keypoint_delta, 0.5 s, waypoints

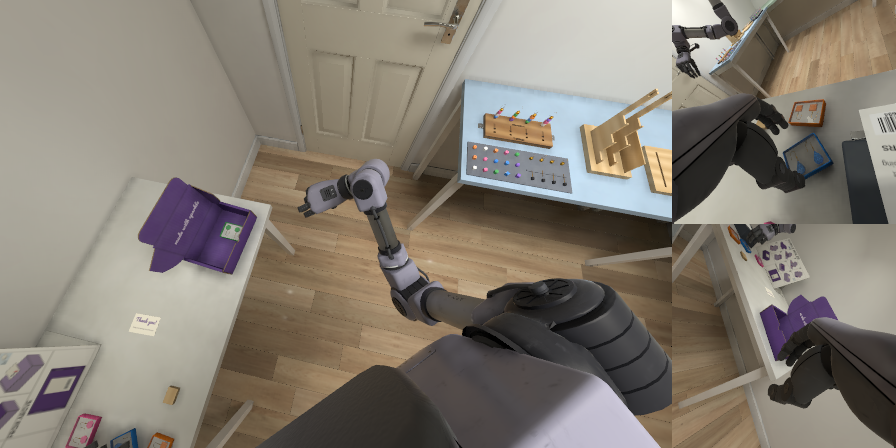R -65 640 263, -36 91 20, -86 -24 -44, 38, tips 16 20 124, 23 73 125, 5 73 125, -11 40 66, -27 38 59. L -575 720 -384, 0 100 0, -91 0 -41, 71, tips 15 -4 125, 24 -89 126, 5 -89 126, -11 -40 66, -27 -38 59. Base. Camera 1583, 0 95 32, 100 0 0

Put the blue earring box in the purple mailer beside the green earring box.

R499500500t500500500i500500500r500500500l500500500 L498534494496500498506499499t500500500i500500500m500499500r500500500l500499500 B500500500
